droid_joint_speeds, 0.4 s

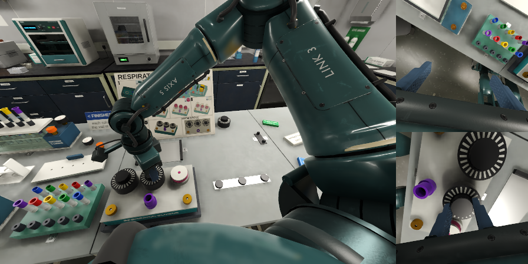R joints 125 7 -126 108 -59 54 154, 373 -3 111, 0 1 -100, 96 28 1, 38. L joints -7 115 18 104 116 -93 20, 373 424 265, 0 0 -100, 0 -100 0, 110. Torso joints 389. Base. Head -26 41. Camera 105 -36 475, 68 -33 -66, -43 -90 0

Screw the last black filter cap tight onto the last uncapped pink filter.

[0.02, 0.02, 0.02, 0.00, 0.03, 0.03, -0.01, 0.52, 0.00, 0.00, 0.00, 0.00, 0.00, 0.00, 0.00, 0.00, 0.000, 0.000, 0.000, 0.000, 0.00, 0.00]
